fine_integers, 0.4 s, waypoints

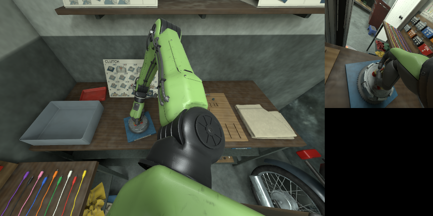R 355 -343 93, 0 0 -100, -1 100 0, 4, tips 17 33 106, 20 60 108, 7 45 69, -11 42 62. Base. Head -66 52. Camera 81 -69 690, 25 -56 -79, -91 -41 0
35512,-34251,9333,84,-31390,-57,407,1676,3321,10569,2020,5965,10840,675,4491,6901,-1062,4190,6204,0,0,0,-11526,9089

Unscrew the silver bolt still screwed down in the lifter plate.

35461,-34249,9267,73,-31344,-240,0,1751,4081,10325,1959,4933,10505,671,4497,6832,-1062,4189,6214,29,0,3,-11523,9089
